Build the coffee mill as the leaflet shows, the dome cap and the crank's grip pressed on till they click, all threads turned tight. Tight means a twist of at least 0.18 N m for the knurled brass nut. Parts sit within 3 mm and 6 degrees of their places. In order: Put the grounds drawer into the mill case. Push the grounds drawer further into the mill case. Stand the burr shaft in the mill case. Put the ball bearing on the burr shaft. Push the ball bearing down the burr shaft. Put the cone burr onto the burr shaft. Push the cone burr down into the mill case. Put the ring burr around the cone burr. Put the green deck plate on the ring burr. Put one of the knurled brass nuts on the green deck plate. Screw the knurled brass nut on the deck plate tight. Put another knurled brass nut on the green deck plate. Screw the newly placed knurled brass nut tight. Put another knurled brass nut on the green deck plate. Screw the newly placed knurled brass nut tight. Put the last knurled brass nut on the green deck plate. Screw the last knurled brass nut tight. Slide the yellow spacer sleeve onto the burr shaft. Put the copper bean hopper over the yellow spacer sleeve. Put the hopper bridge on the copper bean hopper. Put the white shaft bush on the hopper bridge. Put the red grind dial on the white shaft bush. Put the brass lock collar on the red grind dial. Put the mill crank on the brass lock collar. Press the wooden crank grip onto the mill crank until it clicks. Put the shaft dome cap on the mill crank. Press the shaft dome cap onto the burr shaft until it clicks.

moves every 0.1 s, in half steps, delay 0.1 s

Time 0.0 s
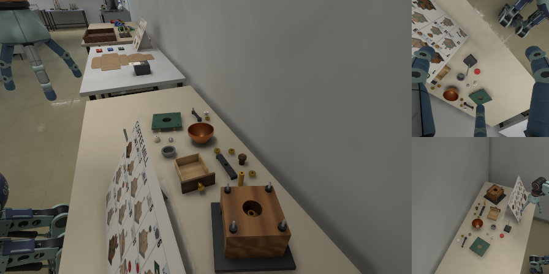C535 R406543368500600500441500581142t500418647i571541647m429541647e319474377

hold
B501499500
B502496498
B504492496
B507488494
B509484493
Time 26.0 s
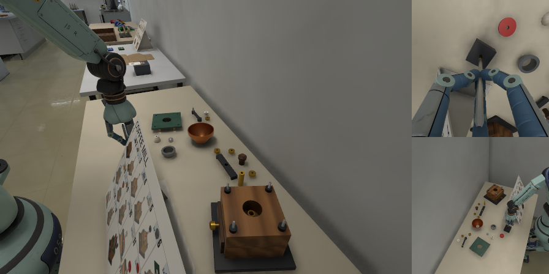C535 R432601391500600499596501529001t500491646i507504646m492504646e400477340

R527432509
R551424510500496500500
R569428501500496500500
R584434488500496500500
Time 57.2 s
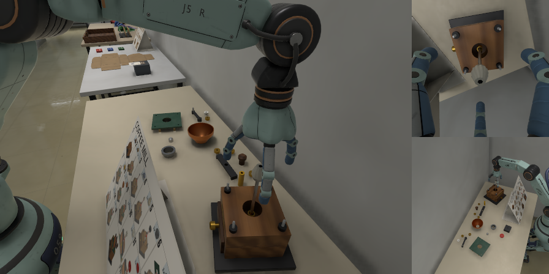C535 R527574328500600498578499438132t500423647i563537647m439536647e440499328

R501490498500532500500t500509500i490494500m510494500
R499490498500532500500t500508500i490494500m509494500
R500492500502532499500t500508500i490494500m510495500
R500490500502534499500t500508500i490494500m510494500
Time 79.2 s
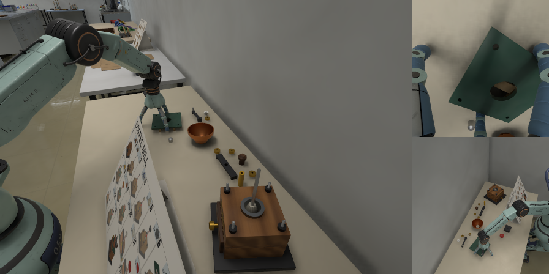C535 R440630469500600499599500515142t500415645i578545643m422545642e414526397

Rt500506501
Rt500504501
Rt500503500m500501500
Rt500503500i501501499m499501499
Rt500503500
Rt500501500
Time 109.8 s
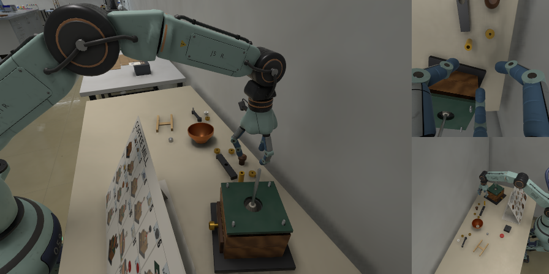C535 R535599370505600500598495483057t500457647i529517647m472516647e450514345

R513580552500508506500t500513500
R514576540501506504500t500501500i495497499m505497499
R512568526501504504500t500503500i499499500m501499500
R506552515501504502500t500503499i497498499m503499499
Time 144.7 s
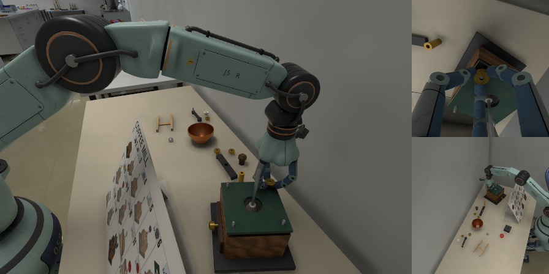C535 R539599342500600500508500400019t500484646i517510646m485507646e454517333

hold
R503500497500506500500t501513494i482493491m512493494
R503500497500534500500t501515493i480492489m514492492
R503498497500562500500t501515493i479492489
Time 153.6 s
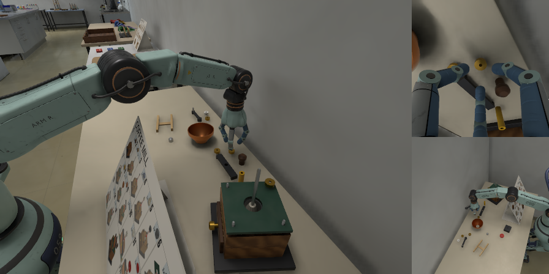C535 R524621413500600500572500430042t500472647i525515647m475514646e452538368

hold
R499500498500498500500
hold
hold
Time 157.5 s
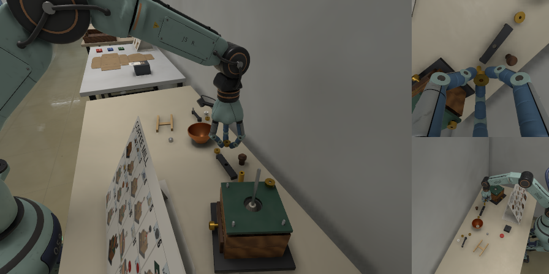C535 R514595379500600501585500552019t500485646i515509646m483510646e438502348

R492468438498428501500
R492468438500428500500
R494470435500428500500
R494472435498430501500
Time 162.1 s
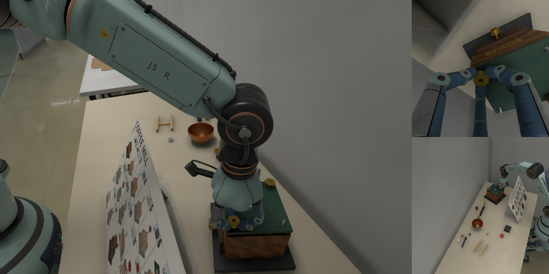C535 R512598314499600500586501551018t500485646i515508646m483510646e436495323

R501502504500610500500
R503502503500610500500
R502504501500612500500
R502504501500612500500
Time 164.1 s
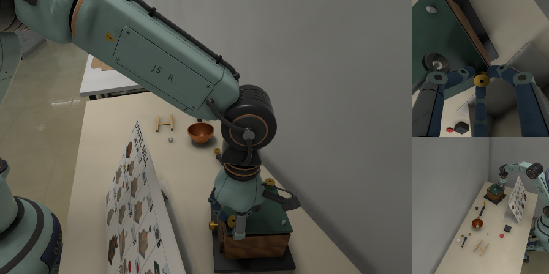C535 R514599314500600500419500441027t500481646i518511647m480513646e437495323

R498500501500388500500i501500500m501499500
R498500501500390500500
R498500501500390500500
R498500501500390500500
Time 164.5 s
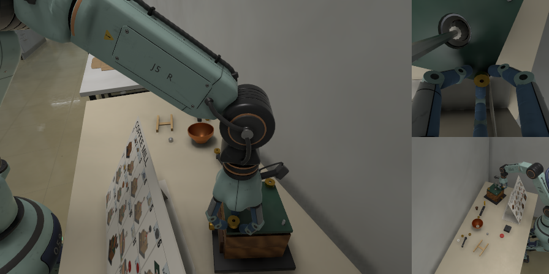C535 R513599314500600500480500402030t500477646i520512647m480512646e437495323

R498500501500388500500
R498500499500390500500
R498500499500390500500
R499498498500390500500
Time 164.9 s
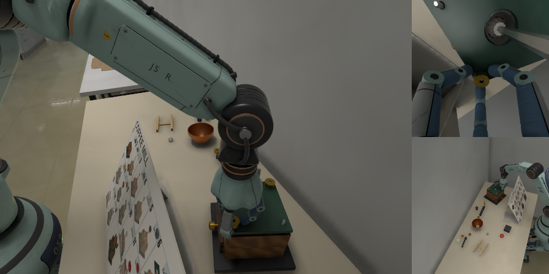C535 R513599315500600500567500426030t500477646i520512647m480512646e436495324

R499498498498390501500
R499500498498390501500
R499500498501388502500
R499500498501388502500
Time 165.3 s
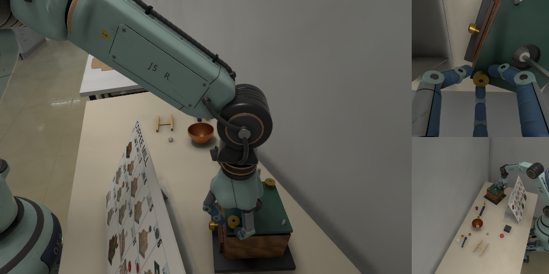C535 R512599314500600499600500499030t500477646i520512647m480512646e436495324

R499500498500390500500
R499500498500388500500
R501500498500390500500
R502502499500390500500
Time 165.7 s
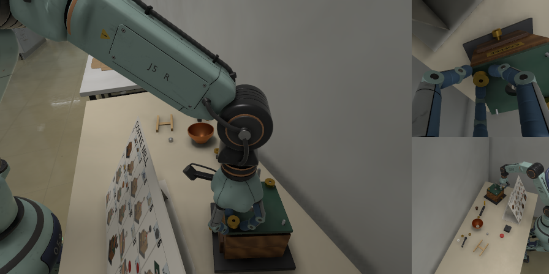C535 R512598314500600500568500574030t500477646i520512647m480512646e436495323

R502500499500388500500
R502500499500390500500
R502500499500388500500
R502500499500390500500
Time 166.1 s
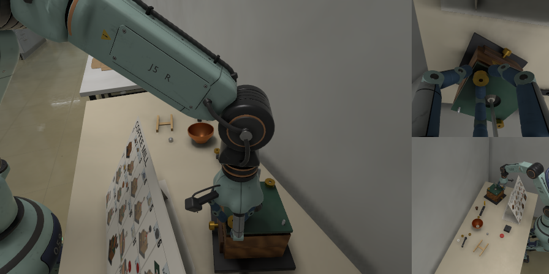C535 R513599313500600500491500600030t500477646i520512647m480512646e437495323

R502500499500388500500t500504500i495497499m503498500
R502500501500388500500i495497499
R502500501500398500500t500504500i496497500m503498500
R502500501500438500500t500504500i501500500m504498500
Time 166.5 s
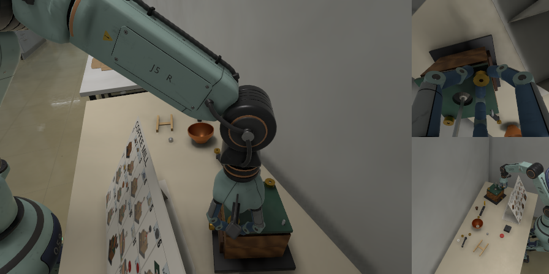C535 R513599313499600500419499559025t500480646i517510646m482511646e437495323

R500500500500478500500t500504500m504498500
Rt500504500m499501500
Rt500502499i496498498m503498498
R500502500500508500500t500505497i490495496m509495496
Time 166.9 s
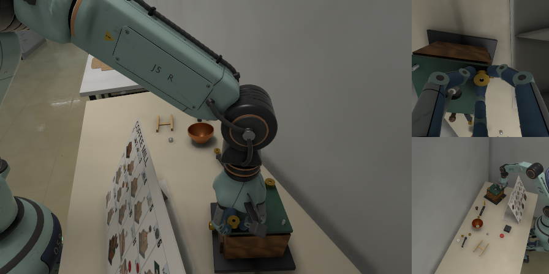C535 R513598314499600500406499534022t500483647i518510647m483510647e437495323

R498502501500548500500t500508495i487493494m513493493
R498500499500588500500t500507497i490495496m510495495
R498500499500606500500t500507497m510495495
R498500499500610500500t500508496i489495495m511494495
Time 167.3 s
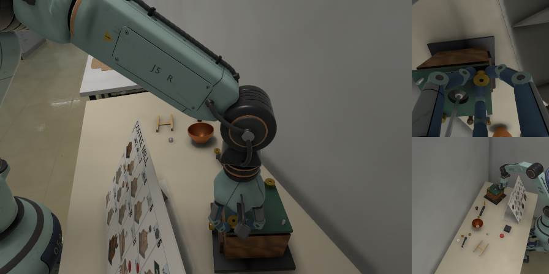C535 R513599314499600500423499564019t500483646i516508646m484509646e437495323

R498500499500610500500t500510496i487495494m512493494
R496500501500612500500m513492494
R496500501500612500500
R497500503500612500500t500510495m514492493
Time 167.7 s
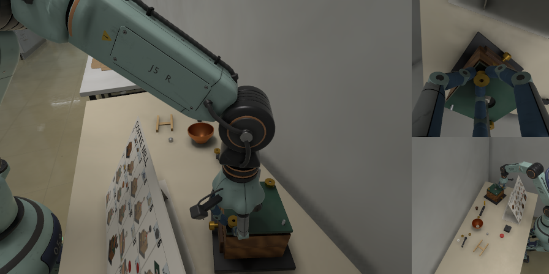C535 R513599313500600500495500600019t500484646i516508646m484509646e437495323

R499500502500612500500
R499500502500610500500
R499500504500612500500
R499498504500614500500
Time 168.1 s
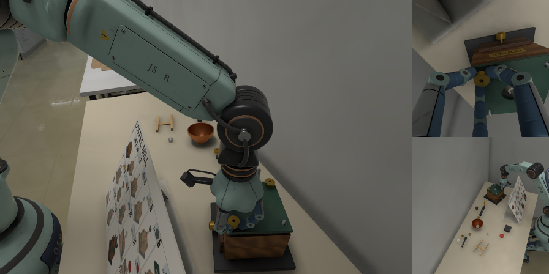C535 R512599313500600500570500571019t500484646i516509646m484509646e436495323

R499498504500610500500
R501500504500610500500
R501500504502610499500
R501498504502612499500
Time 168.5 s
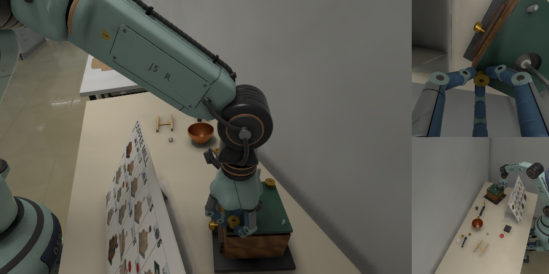C535 R512599314499600499600501495019t500484646i515509646m484509646e436495324

R503498503500612500500
R503500503500610500500
R503498503499614498500
R504498501499612498500
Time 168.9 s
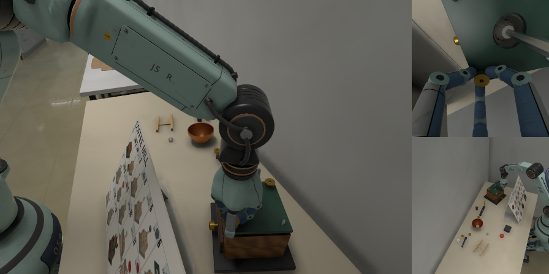C535 R513599314499600500563500422019t500484646i515509646m484509646e437495324

R504498501500610500500
R504498501500610500500
R504498499499612498500
R504498499499612498500
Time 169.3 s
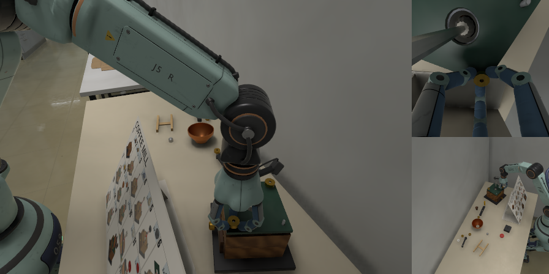C535 R513599314499600500485499401019t500484646i516509646m484509646e437495324

R501498498499612498500
R501498498500610500500t500507497i490496495m511494494
R501498498500612500500t500502499i496499499m504498499
R501498498499596498500t500499500i501501500m499500500
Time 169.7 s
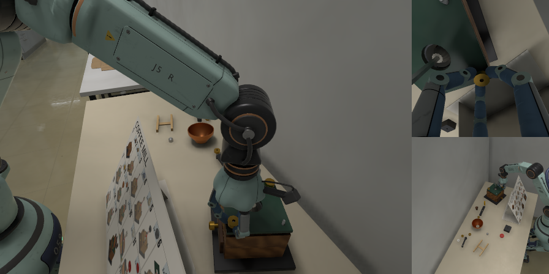C535 R513599314499600500416499445019t500484646i516509646m484509646e437496323

R500498500499516498500t500497500i502502500m497501500
R501500502500434500500t500496500i503502500m497501500
R501502502501398502500
R499502502500390500500i501500500m498501500
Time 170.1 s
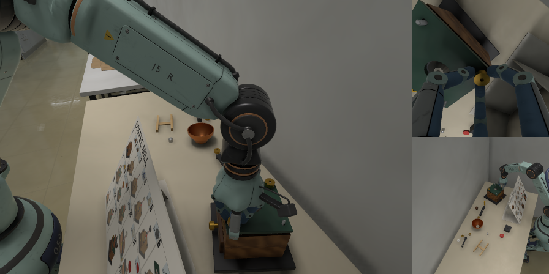C535 R514598314500600499409500459025t500481646i518511646m481510647e437495323

R499500502500388500500
R498498501500390500500t500499500
R498500501500388500500t500498500i500501500
R498500501500390500500i501501500
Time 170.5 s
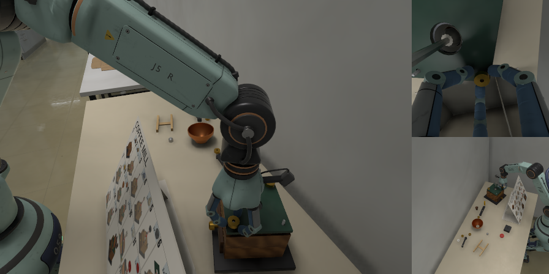C535 R513599314500600500469499405028t500479646i519511646m480511647e437495324

R498500501501390502500t500498501
R498500501501390502500
R498500501500390500500
R498500499500392500500
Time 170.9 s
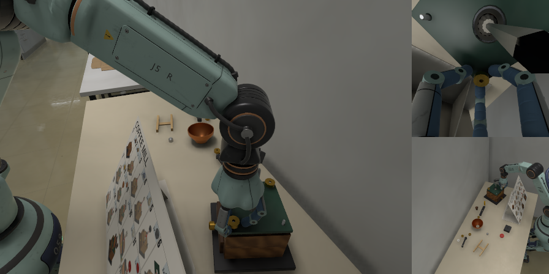C535 R513599315499600500550500414031t500477647i520512646m479511647e437495324

R498500499500390500500
R498500499500388500500
R499500498500388500500
R499500498500388500500
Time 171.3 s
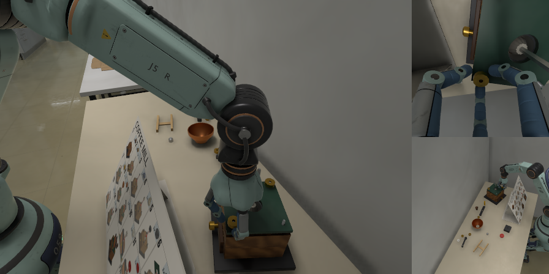C535 R512599314500600500598500478031t500477647i520512646m479511647e436495324

R499500498500388500500
R499500498498390501500
R501500498498388501500
R501500498500388500500
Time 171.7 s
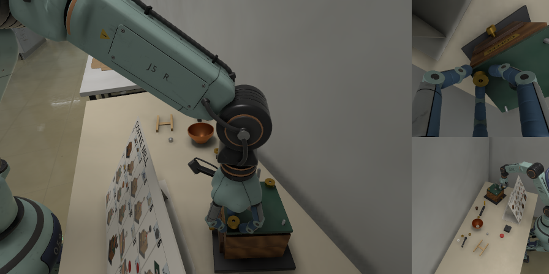C535 R512599314500600500582500558031t500477647i520512646m479511647e436495323

R501500498501390502500
R501500498500388500500
R502500499500390500500
R502500499500388500500
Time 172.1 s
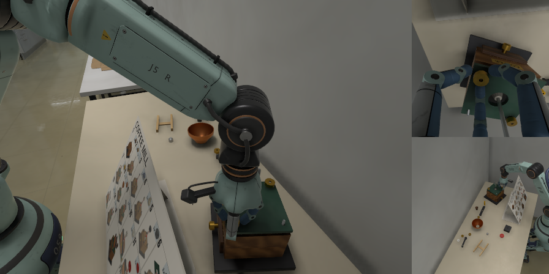C535 R513599313500600500512500599031t500477647i520512646m479511647e437495323

R502500501500390500500
R502500501500390500500t500506500i496498500m505498500
R502500501500390500500
R502500501500396500500t500506500i496498500m505497500
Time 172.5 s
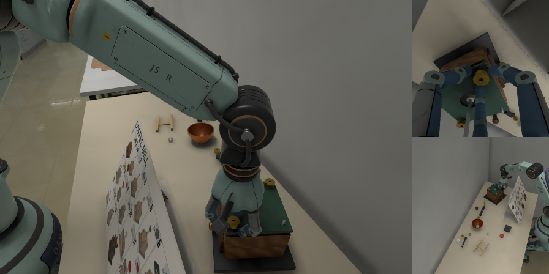C535 R513599313499600500434500575029t500478647i520512646m480511647e437495323

R500500500500434500500t500506500i496497500m505497500
Rt500506500i500499500m501500500
Rt500503498i496497498m505498498
Rt500507495i491494495m511496494
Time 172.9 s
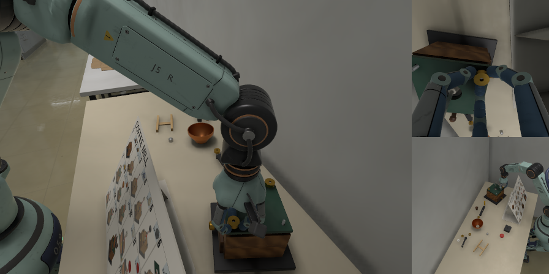C535 R513598314499600500406499535021t500484648i517511647m483509648e437495323

R500502500500508500500t500511493i486491492m516493491
R500500500500546500500m516493492
R498498501500588500500
R498498499500608500500i486493493m514493493
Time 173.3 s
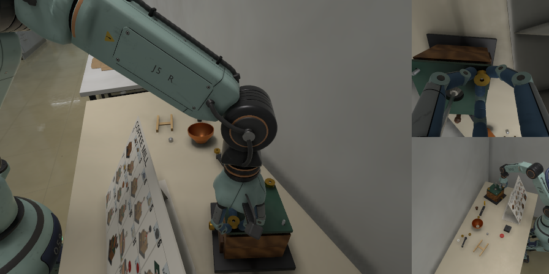C535 R513599314499600500412499548019t500485646i517509646m485508646e437496323

R498498499500610500500
R498498501500610500500
R498498501500610500500
R496498501500612500500
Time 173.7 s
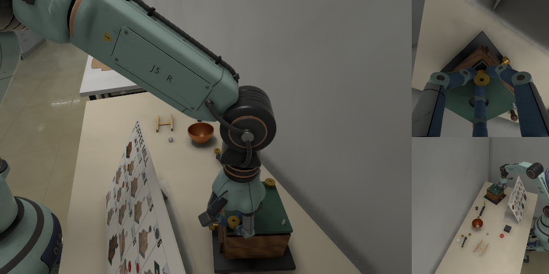C535 R513599313500600500475500597019t500484646i517509646m485508646e437495323

R497498503500612500500
R497498503500612500500
R499498502500610500500
R499498504500610500500
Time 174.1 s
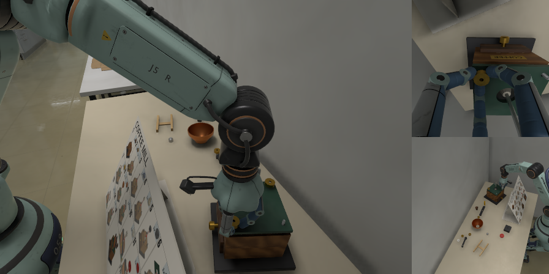C535 R513599313500600500555500583019t500484646i516509646m484508646e437495323

R499498504500610500500
R499498504500612500500
R501498504500610500500
R501498504500610500500
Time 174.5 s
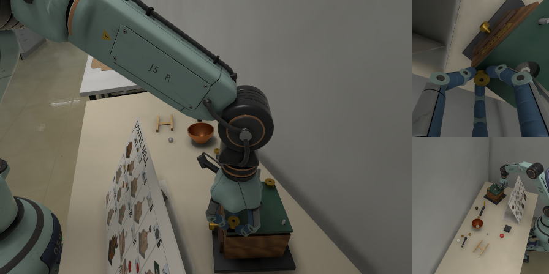C535 R512599314499600499599501515019t500484646i516509646m484508646e437495323

R501498504501612498500
R503498503501612498500
R503498503500612500500
R505498503500612500500i486494493m515494493
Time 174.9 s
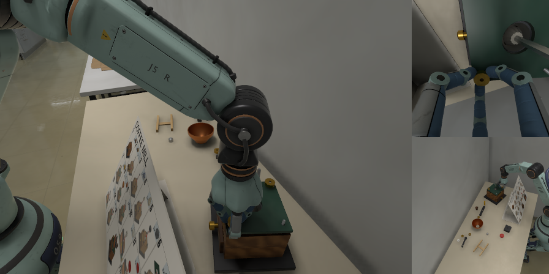C535 R512599314500600500578500438019t500484646i516509646m484508646e436495323

R505498503500612500500
R504498501499610498500
R504498501499610498500
R504498501499612498500
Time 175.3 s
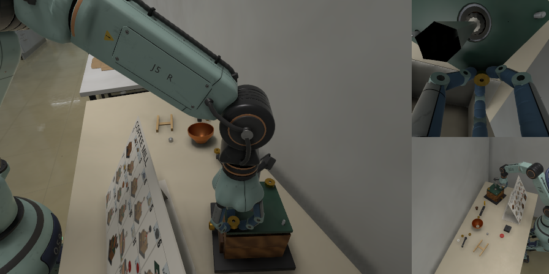C535 R513599314499600500506500400019t500485646i516510646m484508647e437495324

R504498499500612500500
R504498499500610500500
R501498498499612498500t500507497i489495495m512495494
R501498498499610498500t500502499i496498498m504498498
